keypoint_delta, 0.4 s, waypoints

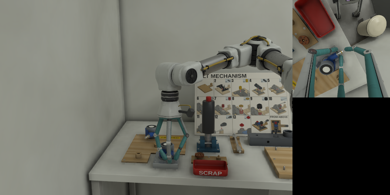R 68 449 974, -2 100 -8, -93 -4 -35, 27, tips 0 -20 199, 17 10 199, -17 10 199. Base. Camera 1277, -1 23 97, 100 3 0

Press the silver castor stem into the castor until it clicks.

R497478499505501502496501499t500499500i502501500m499500500 B500500500
